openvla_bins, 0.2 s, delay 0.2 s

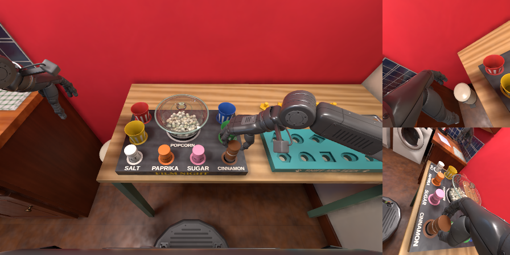R 145 59 546, 0 62 78, -92 -30 24, 34, tips 15 21 124, 24 70 126, 6 70 125, -10 43 56, -22 41 51. L -399 -77 522, 0 62 78, 17 77 -61, 86, tips 15 3 125, 24 -98 125, 6 -97 125, -10 -40 66, -21 -39 59. Base. Head 0 52. Camera 1471, 0 -62 -78

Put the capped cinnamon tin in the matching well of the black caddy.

128 134 135 128 128 128 51 128 128 128 128 128 128 128 128 128 128 128 128 128 128 128 128 128 128 128 128 128 227 128 128 128 128 128 128 128 128 128 128 128 128 128 128 128 128 128 128 128 128
